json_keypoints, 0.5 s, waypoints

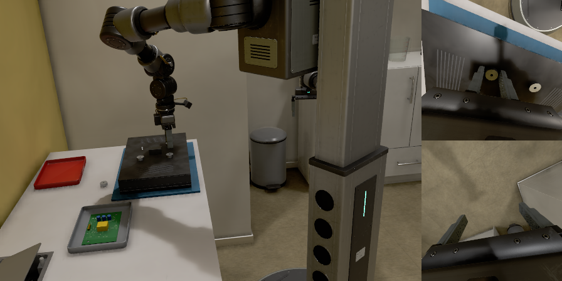R 425 -503 24, 0 0 -100, 74 68 0, 110. L 497 197 76, 0 0 -100, -89 46 0, 32. Base. Camera -717 955 645, 73 -57 -37, -63 -77 -6
{"right": {"points": [424.7, -502.7, 144.4, 376.8, -546.6, 24.5, 472.5, -458.7, 24.4]}, "left": {"points": [496.9, 196.9, 196.3, 474.4, 208.8, 76.3, 520.2, 184.9, 76.4]}, "base": [0.0, 0.0, 0.000]}

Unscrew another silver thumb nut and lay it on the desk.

{"right": {"points": [424.7, -502.8, 144.3, 376.8, -546.7, 24.4, 472.6, -458.8, 24.3]}, "left": {"points": [497.0, 196.6, 197.0, 478.1, 213.6, 76.9, 516.6, 179.2, 77.0]}}
